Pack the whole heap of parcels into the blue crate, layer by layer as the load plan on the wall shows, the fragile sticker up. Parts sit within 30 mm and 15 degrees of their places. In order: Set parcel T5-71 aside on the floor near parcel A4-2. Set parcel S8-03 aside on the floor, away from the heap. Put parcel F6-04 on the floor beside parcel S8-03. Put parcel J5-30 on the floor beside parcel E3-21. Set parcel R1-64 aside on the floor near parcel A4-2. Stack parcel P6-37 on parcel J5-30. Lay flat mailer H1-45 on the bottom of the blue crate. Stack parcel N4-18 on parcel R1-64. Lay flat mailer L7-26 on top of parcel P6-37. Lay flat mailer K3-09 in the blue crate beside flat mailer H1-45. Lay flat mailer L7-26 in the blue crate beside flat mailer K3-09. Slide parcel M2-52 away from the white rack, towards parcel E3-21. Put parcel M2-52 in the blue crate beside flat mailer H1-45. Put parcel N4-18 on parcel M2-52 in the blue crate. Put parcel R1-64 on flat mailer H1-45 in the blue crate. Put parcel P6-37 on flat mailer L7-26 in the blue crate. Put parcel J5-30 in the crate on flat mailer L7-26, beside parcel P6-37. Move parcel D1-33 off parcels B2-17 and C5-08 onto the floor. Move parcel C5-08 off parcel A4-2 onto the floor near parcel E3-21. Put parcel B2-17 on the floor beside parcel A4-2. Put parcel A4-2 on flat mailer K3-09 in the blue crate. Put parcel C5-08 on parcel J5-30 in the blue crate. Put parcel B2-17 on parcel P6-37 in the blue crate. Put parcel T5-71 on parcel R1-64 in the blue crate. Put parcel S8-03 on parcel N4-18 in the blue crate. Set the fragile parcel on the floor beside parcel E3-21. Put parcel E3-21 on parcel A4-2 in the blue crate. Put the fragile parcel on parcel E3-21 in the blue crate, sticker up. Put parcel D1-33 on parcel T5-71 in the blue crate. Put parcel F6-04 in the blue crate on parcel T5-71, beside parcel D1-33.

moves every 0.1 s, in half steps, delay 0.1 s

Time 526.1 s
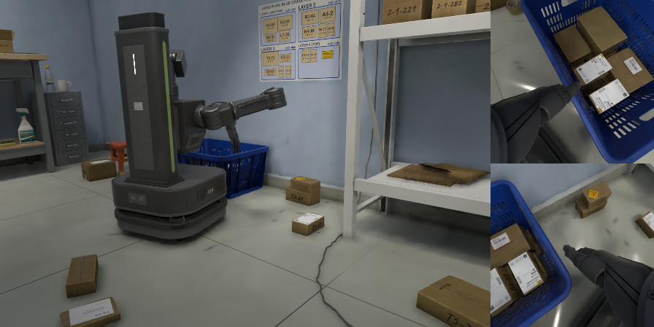C513 R474580743443569546570569482031t558574572i528613589m505622593r482614589l460596577e536520679 L435581761569569478553431451031t558426573i528387589m505379593r482386589l460404578e348511773

R503498491497498499500
R501500496
hold
R500500500
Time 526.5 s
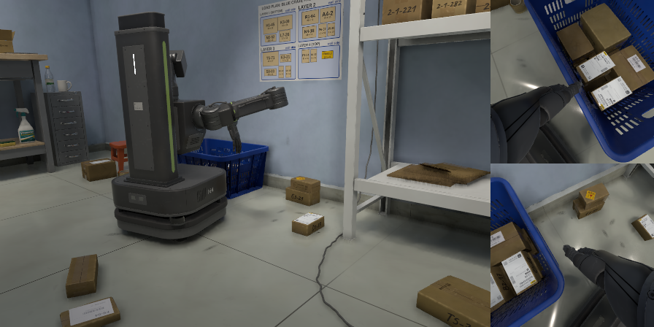C513 R475580740443570543570569482031t558574572i528613589m505622593r482614589l460596577e536519676 L435581759568569477554431452031t558426573i528387589m505379593r482386589l460404578e349510773

hold
hold
B500499500
B499496498
B498490495
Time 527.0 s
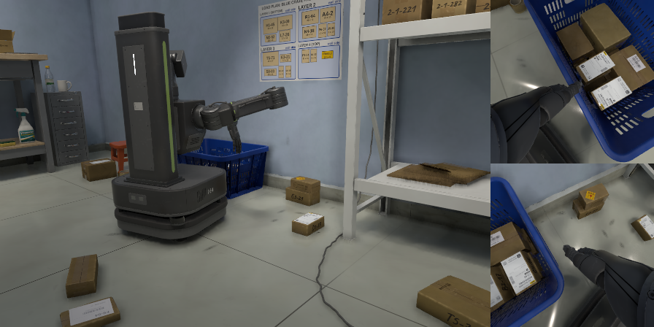C513 R475580740443570543570569482031t558574572i528613589m505622593r482614589l460596577e536519676 L435581759568569477554431452031t558426573i528387589m505379593r482386589l460404578e349510773

B496485493
B495480491
B494475488
B493470485
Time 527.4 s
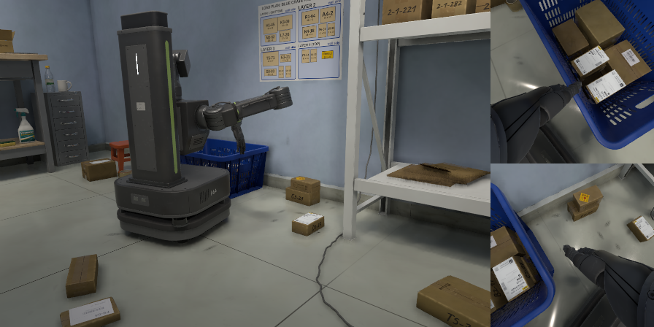C513 R482580734444570544570569480031t558574572i528613589m505622593r482614589l460596577e541519670 L442581754568569476553431451031t558426573i528387589m505379593r482386589l460404578e356510770

B492465483
B490461481
B489457479
B488452477
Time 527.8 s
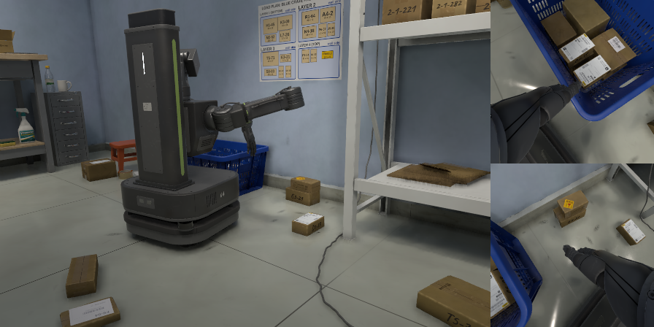C513 R497580720446570547569569477031t558574572i528613589m505622593r482614589l460596577e552519654 L458581742566569472550431448031t558426573i528387589m505379593r482386589l460404578e372510763

B487448476
B486445474
B485442472
B484438470
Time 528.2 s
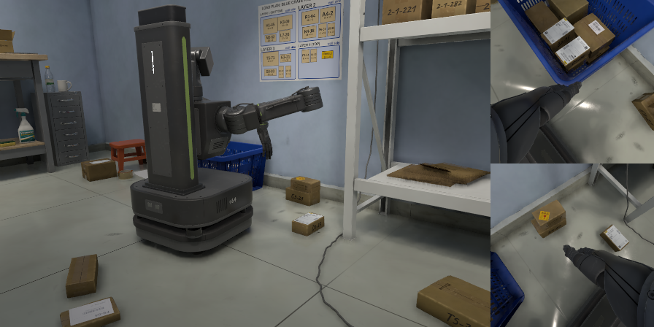C513 R518580698450570551567569472031t558574572i528613589m505622593r482614589l460596577e567519629 L480581723564569468546431444031t558426573i528387589m505379593r482386589l460404578e395510751

B483435469
B483433467
B482431466
B481429466
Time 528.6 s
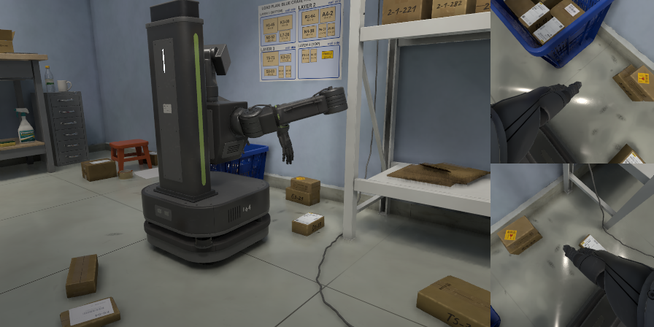C513 R541580669455570555564569466031t558574572i528613589m505622593r482614589l460596577e583519596 L506581697561569462541431440031t558426573i528387589m505379593r482386589l460404578e423510733

B481427465
B481426464
B480425464
B480425464
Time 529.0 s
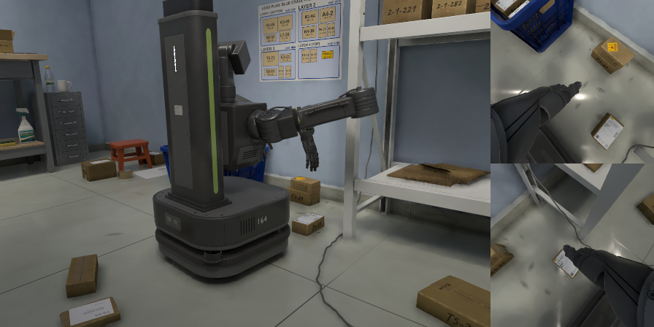C513 R564580633461570560560569459031t558574572i528613589m505622593r482614589l460596577e598519557 L532581665557569456535431436031t558426573i528387589m505379593r482386589l460404578e453510710

B480425464
B480425463
B480425464
B481426464
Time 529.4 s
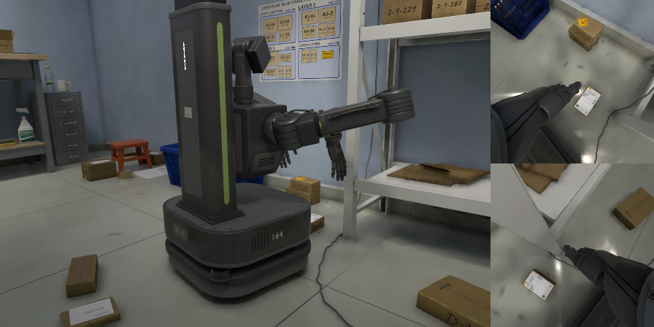C513 R583580595467570564556569453031t558574572i528613589m505622593r482614589l460596577e609519516 L555581629552569450528431433031t558426573i528387589m505379593r482386589l460404578e481510682

B481427465
B482429466
B482431467
B483434468
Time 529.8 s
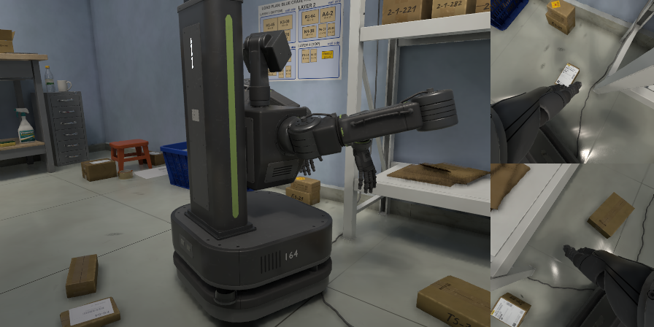C513 R598580556474570567551569448031t558574572i528613589m505622593r482614589l460596577e616519474 L573581593546570445521431431031t558426573i528387589m505379593r482386589l460404578e505510653

B483436469
B484439471
B485442472
B486446474
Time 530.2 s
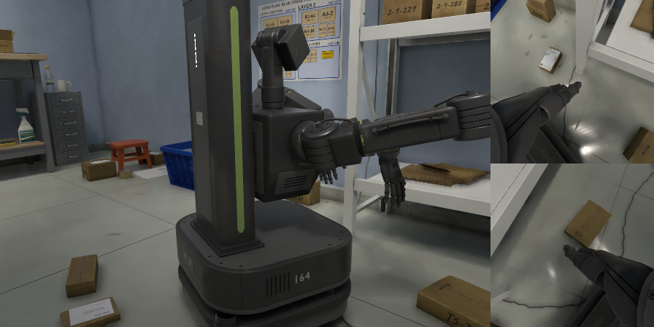C513 R607580521480570569546569444031t558574572i528613589m505622593r482614589l460596577e618519437 L586581560541570441515431429031t558426573i528387589m505379593r482386589l460404578e524510625

B487449475
B489453477
B490457480
B491462482
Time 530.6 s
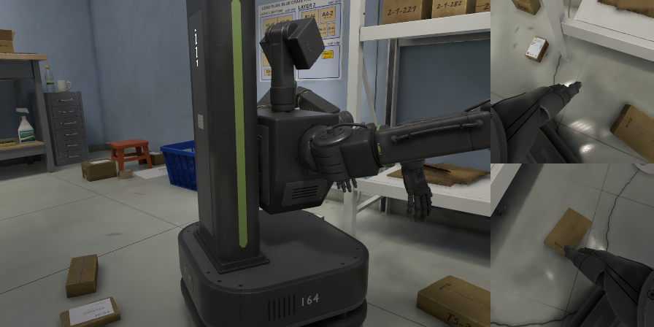C513 R613580493485570570542569441031t558574572i528613589m505622593r482614589l460596577e618519407 L594581533537570438510431428031t558426573i528387589m505379593r482386589l460404578e537510602

B491467484
B493472486
B494476489
B496481491
